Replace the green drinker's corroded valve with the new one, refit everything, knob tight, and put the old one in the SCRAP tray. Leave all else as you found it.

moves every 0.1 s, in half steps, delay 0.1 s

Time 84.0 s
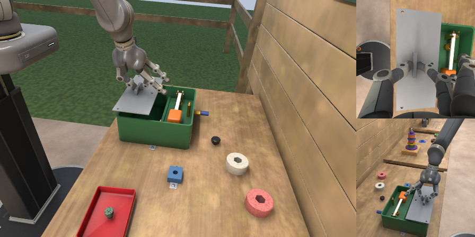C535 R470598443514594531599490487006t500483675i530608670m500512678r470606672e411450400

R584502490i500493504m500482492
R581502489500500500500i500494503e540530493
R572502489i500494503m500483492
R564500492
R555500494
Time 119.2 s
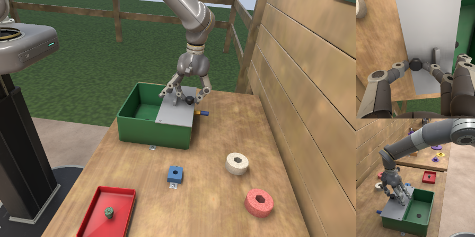C535 R519605438500600500405500532031t500472676i530608670m500527678r470594676e440486471

Ri500508494m500506500r500518491
Ri500511492r500520489
R500498500500482500500t500497500i500508494r500518488
R499496499499442501500i500506495r500512491
R497496497499408501500i500505496r500510492
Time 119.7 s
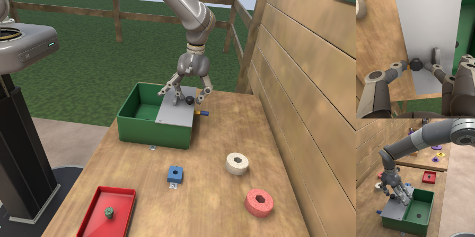C535 R519605438500600500404500528042t500466675i530615665m500531678r470613666e440486470

R499496499500396500500i500505496m500502501r500507494
R500496500500396500500t500500501
R500496500500396500500i500505496r500502498
R500498500500396500500i500504496m500499500
R500500500501396501500r500501499
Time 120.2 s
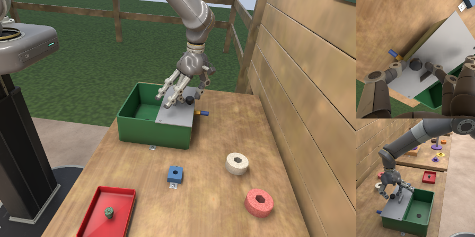C535 R519604438500600499422500438046t500465676i530621660m500534679r470624658e440479460

R500500500500396500500i500504496
R500498500500398500500
R497500500500398500500
R499500499500396500500
R501500499500396500500
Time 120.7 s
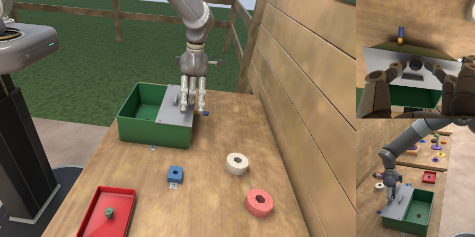C535 R519604438500600499511499401045t500465676i530621660m500533679r470625657e441474448

R500502500501396501500
R500504500501396501500t500502500i500503497m500498500
R500504500500398500500
R500502500500414500500t500506500m500494500
R500500500500452500500t500506500m500494500
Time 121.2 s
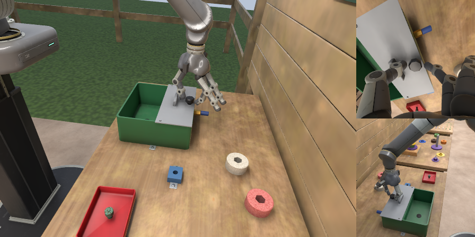C535 R519604438500600500590500456042t500466676i530621661m500532678r470625657e442473437

Rt500506500m500494500
Rt500506500m500494500
Rt500504499m500494498r500499501
R500500500t500509497i500500499m500487495r500495505
Rt500512496i500496503m500482493r500493506
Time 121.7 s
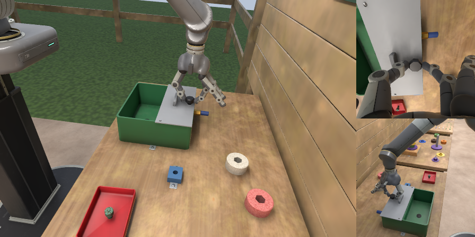C535 R519604438500600500597500476030t500472677i530620661m500525679r470625657e442473435

R500500500500518500500t500515494i500494505m500478491r500493506
R500500500500562500500t500519492i500495504m500472487r500492506
R500498500500598500500t500519492i500496502m500471487r500492506
R500498500500610500500t500521492i500497502m500469487r500492506
R500498500500610500500i500497502r500492505
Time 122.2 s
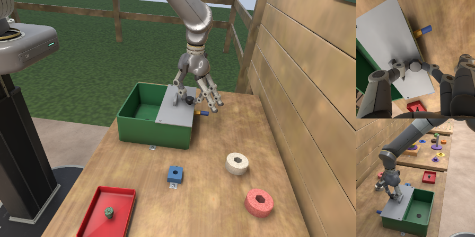C535 R519605438500600500578500438027t500473675i530611668m500524677r470614665e442473440

R500498500500612500500i500494504r500492505
R500498500500612500500i500495503r500492505
R500498500500610500500i500497502r500492504
R500498500500612500500
R500498500500612500500i500498501r500496502
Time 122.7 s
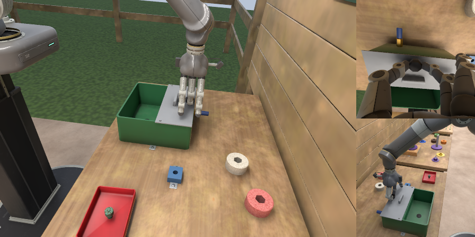C535 R519605438500600500483500401027t500474675i530605672m500524677r470603673e441476451

R500498500500612500500i500499500r500495502
R500498500500612500500
R501498501500594500500i500498501
R501498501500550500500i500496502
hold
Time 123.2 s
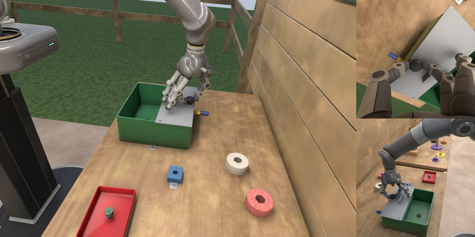C535 R519605438500600500407500462027t500474675i530604672m500524678r470595676e441481463

R500498503500504500500
Ri500497501
hold
R500500500500500500500i500497501
Ri500496501
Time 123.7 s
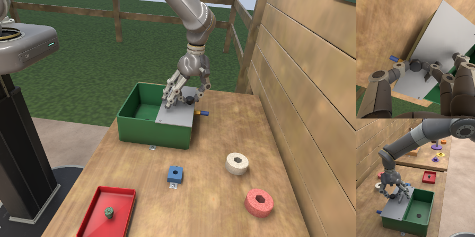C535 R519605438499600499405499468027t500474675i530598675m500524678r470595676e441482464

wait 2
R499498501t500514495m500477491
Rt500504499i500501500m500493498
R500498503501504499500t500499500m500501500
R500498503501506499500t500498500m500502500
R499500501500504500500t500497500m500502500
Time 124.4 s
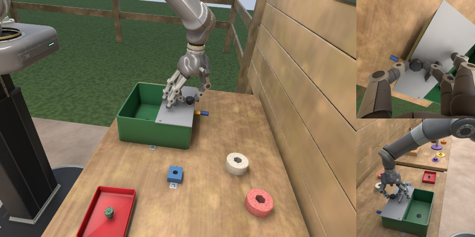C535 R519605438500600500405500468031t500473676i530595676m500527678r470595676e441482464

R500496500t500495500i500502499m500503500r500502499
R499480499t500488500i500515492m500511500r500515492
R499460499t500490500i500520489m500512499r500517491
R494454497500498494500i500520488m500508500r500516490
R490456498502498490500i500515489m500502500r500516489
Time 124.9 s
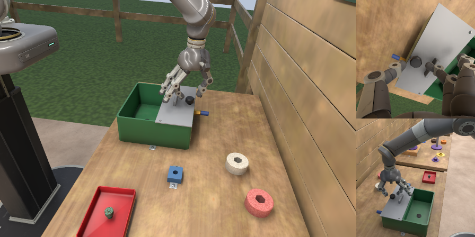C535 R519599438501600500405500469052t500462676i530610668m500537678r470609669e439479464

R486460500500500489500i500510492r500513490
R486462500500500486500t500499500i500507494r500510492
R486466500500500486500
R487470498499500487500i500502498r500504496
R487474498500502489500
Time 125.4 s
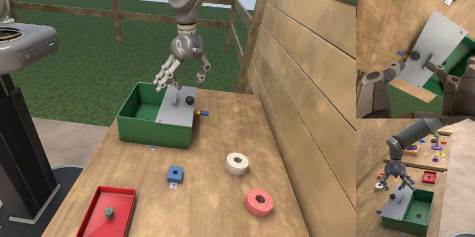C535 R516588438513599500406513468054t500460676i530623658m500538678r470621660e429467464

R490478501500500492500i500501499
R493484498500500494500r500505496
R496488498502500496500
R497494500500500497500
Rr500501499
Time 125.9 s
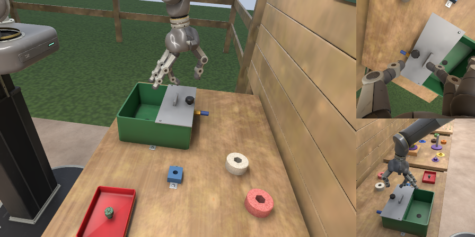C535 R514583437520598501407520469054t500460676i530624657m500538678r470625657e423460463

hold
hold
hold
hold
hold
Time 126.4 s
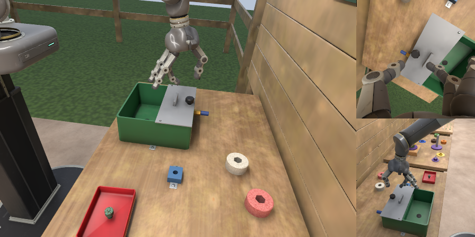C535 R514583438520598501407520469054t500460676i530624657m500538678r470625656e422460463

hold
hold
hold
hold
hold
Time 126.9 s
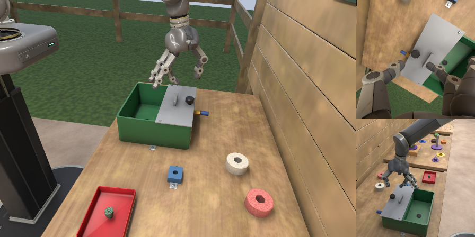C535 R514583438520598501407520469054t500460676i530624657m500538678r470625656e422460463

done
